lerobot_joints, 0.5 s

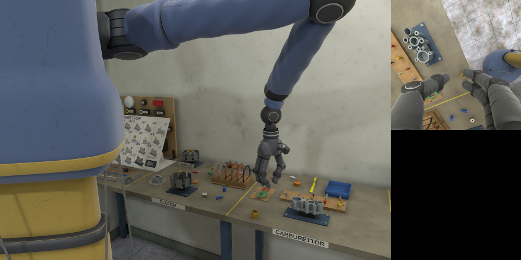R joints 77 121 -114 122 -55 -13 -30, 162 -736 174, 1 -1 -100, -43 90 -1, 27, tips 0 -25 177, 15 24 178, -15 24 178. Torso joints 928. Base. Camera -862 -371 632, 97 -7 -22, -8 -100 -4
{"j1.pos": 76.6, "j2.pos": 121.4, "j3.pos": -114.5, "j4.pos": 122.0, "j5.pos": -54.8, "j6.pos": -12.7, "j7.pos": -30.1, "grip.pos": 17, "thumb_x.pos": 0.0, "thumb_y.pos": -25.1, "thumb_z.pos": 177.0, "index_x.pos": 15.2, "index_y.pos": 23.7, "index_z.pos": 178.3, "middle_x.pos": -15.2, "middle_y.pos": 24.2, "middle_z.pos": 178.0, "t1.pos": 928.2, "forward.pos": 0.0, "left.pos": 0.0, "turn_left.pos": 0.0}

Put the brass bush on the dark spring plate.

{"j1.pos": 83.4, "j2.pos": 119.1, "j3.pos": -123.3, "j4.pos": 120.9, "j5.pos": -53.5, "j6.pos": -16.9, "j7.pos": 5.2, "grip.pos": 23, "thumb_x.pos": 0.0, "thumb_y.pos": -29.8, "thumb_z.pos": 177.0, "index_x.pos": 15.2, "index_y.pos": 28.3, "index_z.pos": 178.2, "middle_x.pos": -15.2, "middle_y.pos": 28.9, "middle_z.pos": 178.8, "t1.pos": 940.6, "forward.pos": -0.1, "left.pos": -0.1, "turn_left.pos": 0.0}
